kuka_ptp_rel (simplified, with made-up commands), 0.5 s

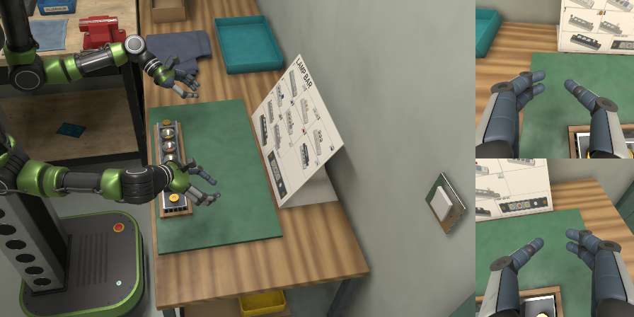R joints 19 -16 113 58 -68 46, 533 -252 133, 82 -6 -57, -7 -100 0, 34, tips 0 -26 145, 12 25 146, -12 25 146. L joints 10 -16 113 57 -68 45, 533 187 133, 82 -6 -58, -8 -100 0, 29, tips 0 24 145, 12 -23 146, -12 -23 147. Torso joints 702. Base. Camera 446 -962 1058, 14 65 -74, 98 -18 3

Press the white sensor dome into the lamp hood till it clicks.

END
